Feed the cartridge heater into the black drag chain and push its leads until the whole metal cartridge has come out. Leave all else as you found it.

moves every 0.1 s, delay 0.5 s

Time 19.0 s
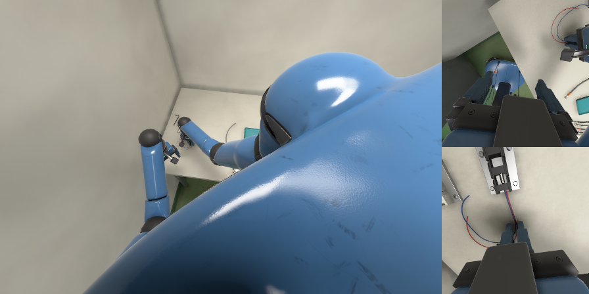C563 R452723365500600500599500485013e502640308 L437677314500600500571500570094e449643239

hold
R501501500500500500497
hold
R501500503
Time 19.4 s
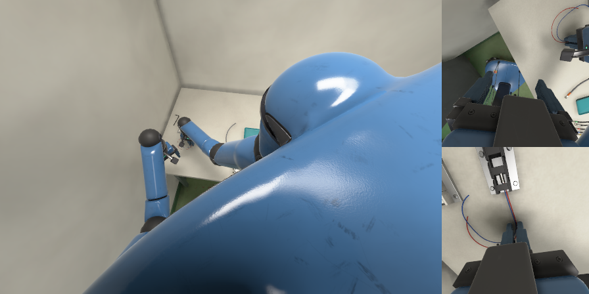C563 R452723365500600500599500485010e502640308 L437677314500600500571500570094e449643239

R501498507
R501498511
R501498513
R501497514
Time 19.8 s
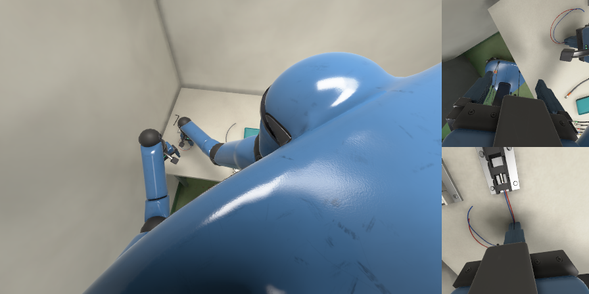C563 R452723365500600500599500485001e503640308 L437677314500600500571500570094e449643239

R501497515
R501497515
R502498514
R502498513
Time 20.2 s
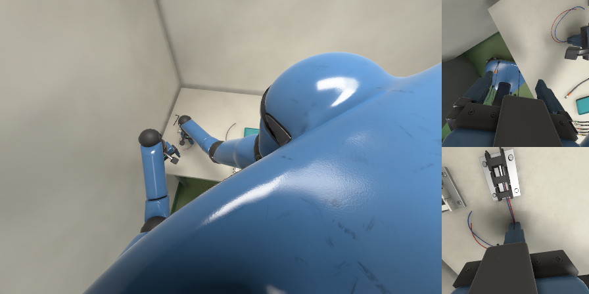C563 R453723369500600500599500485001e501638311 L437677313500600500571500570094e449643238

R501497512
R501498508
hold
hold
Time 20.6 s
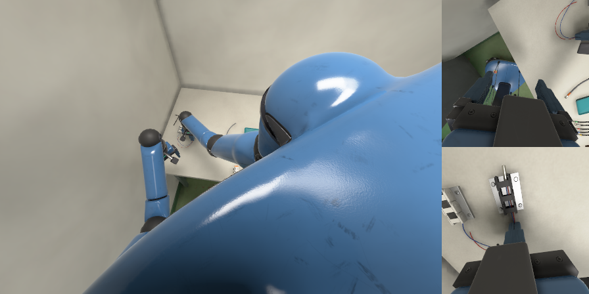C563 R454722376500600500599500485001e499634317 L437677313500600500571500570094e449643239

hold
R500500500500500500513
R500500500
hold
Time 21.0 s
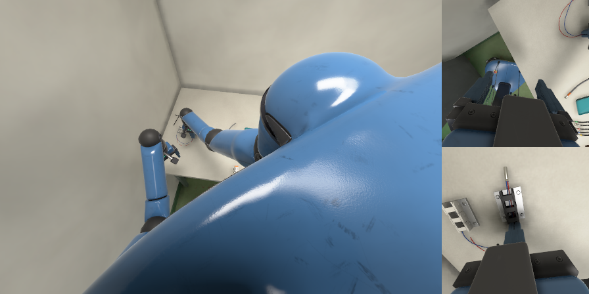C563 R454721379500600500599500485001e498632320 L437677313500600500571500570094e449643238

hold
hold
hold
R500495499500500500536
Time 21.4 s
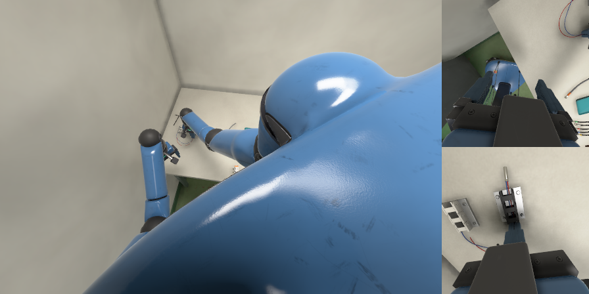C563 R454721379500600500599500485003e498632320 L437677313500600500571500570094e449643239

R500488498
R500479496
R499470494
R499467494
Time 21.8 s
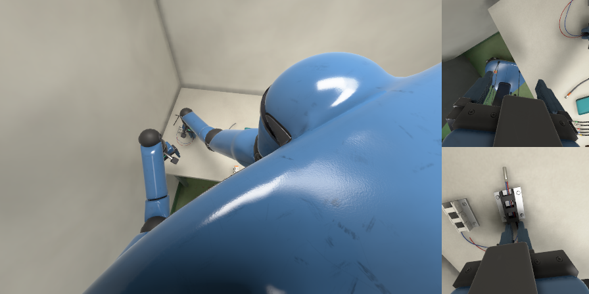C563 R454721379500600500599500485014e498632320 L437677313500600500571500570094e449643238

R499469494
R499475495
R500482496
R500489498
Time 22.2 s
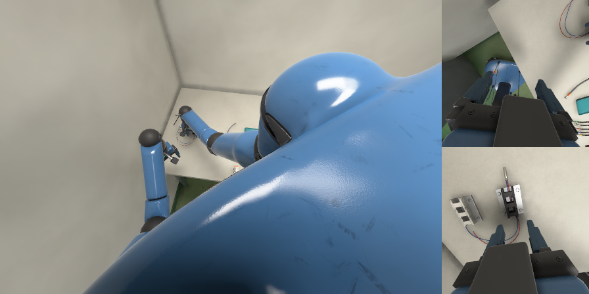C563 R454712378500600500599500485050e501636316 L437677313500600500571500570094e449643238

R500495499
hold
hold
hold
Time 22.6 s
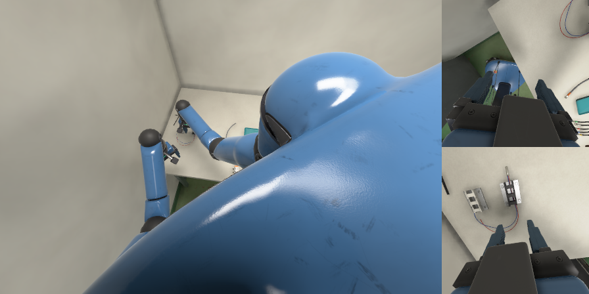C563 R453701376500600500599500485050e502638313 L437677314500600500571500570094e449643239

hold
hold
hold
hold
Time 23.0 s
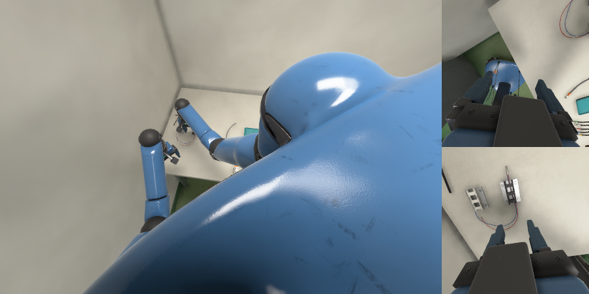C563 R453700376500600500599500485050e502638313 L437677313500600500571500570094e449643238

hold
hold
hold
hold
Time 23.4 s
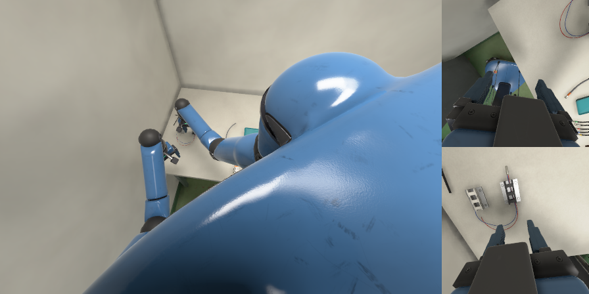C563 R453700376500600500599500485050e502638313 L437677313500600500571500570094e449643238

hold
hold
hold
hold
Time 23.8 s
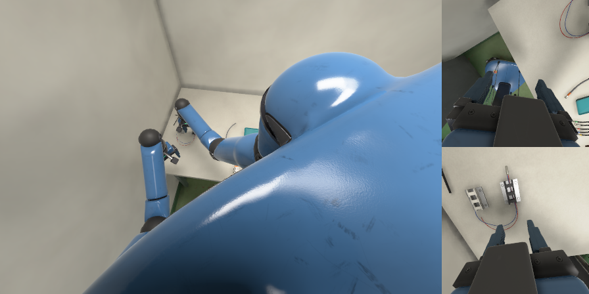C563 R453700376500600500599500485050e502638313 L437677313500600500571500570094e449643238

done
